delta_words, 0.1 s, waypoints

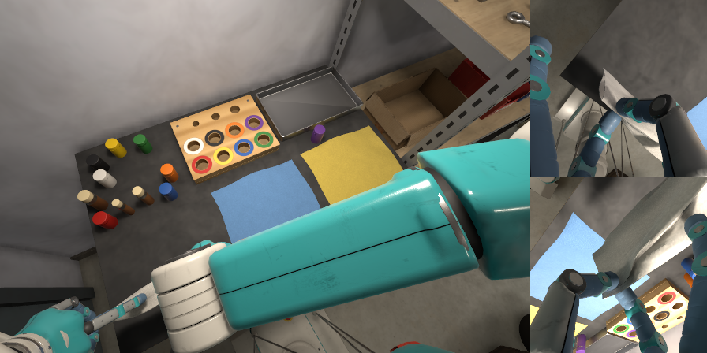R -66 450 34, -9 98 18, -42 -20 88, 0, tips 0 -9 121, 75 0 122, 0 4 119, -76 0 122. L -251 452 -51, -8 98 18, -42 -20 89, 0, tips 0 6 120, 76 0 122, 0 -6 119, -76 0 122. Base. Camera 642, 3 91 40, 100 -4 0

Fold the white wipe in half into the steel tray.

R down 1 close 1t500508496i500500500m500492495r500500500 L down 1 open 1t500495496i500500500m500511493r500500500
